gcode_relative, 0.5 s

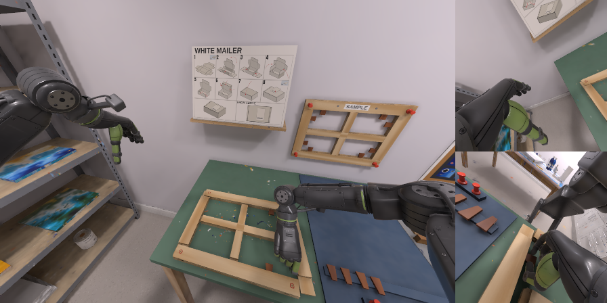R 352 -192 7, -3 -9 -100, -99 13 1, 8, tips 17 30 107, 18 62 108, 6 45 63, -10 43 56, -22 41 51. L 502 331 337, 1 0 -100, -100 0 -1, 96, tips 15 12 123, 21 -106 124, 4 -106 125, -13 -107 122, -28 -104 102. Base. Camera 112 5 589, 84 4 -54, 5 -100 0

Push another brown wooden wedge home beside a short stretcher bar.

T1 G91 G1 X0.0 Y0.0 Z0.0 A0.0 B0.0 C0.0 S12.8
T1 M100 (thumb) -0.1 -5.5 1.6
T1 M100 (index) -0.5 6.6 1.9
T1 M100 (middle) 0.0 0.3 2.7
T1 M100 (ring) 0.1 0.3 1.7
